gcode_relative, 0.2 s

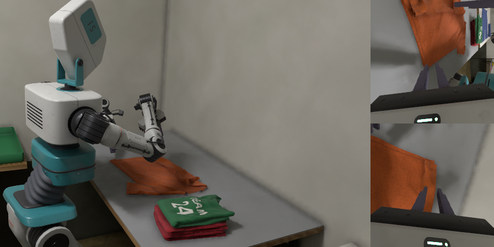R 553 71 118, 42 14 -89, 90 -3 43, 33. L 390 230 61, -12 -68 -72, -22 -69 69, 23. Base. Camera -509 -1384 725, 62 74 -27, 78 -63 8

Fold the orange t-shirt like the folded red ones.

T1 G91 G1 X2.5 Y-22.8 Z-0.3 A-0.1 B2.1 C-0.4 S35.8
T2 G91 G1 X8.2 Y0.0 Z9.3 A2.5 B-3.3 C-4.0 S26.9
